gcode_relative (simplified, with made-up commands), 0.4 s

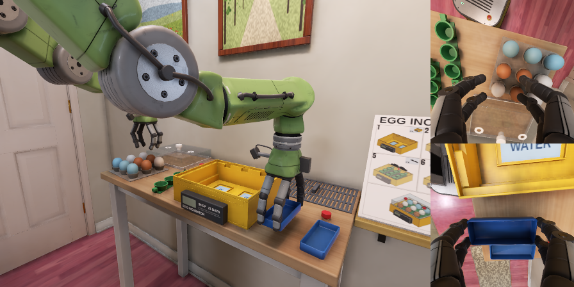R 474 -207 60, 0 1 -100, 99 15 0, 115, tips 18 -66 148, 18 65 148, -18 65 147, -18 -65 148. L 404 385 125, 0 0 -100, -40 91 0, 56, tips 18 36 147, 18 -36 147, -18 -36 147, -18 36 147. Base. Camera 52 -463 320, 63 75 -21, 76 -65 0

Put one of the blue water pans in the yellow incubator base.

T1 G91 G1 X8.2 Y52.8 Z56.5 A-0.2 B0.1 C1.4 S99.7
T2 G91 G1 X0.0 Y0.0 Z0.0 A0.0 B0.0 C0.0 S57.1
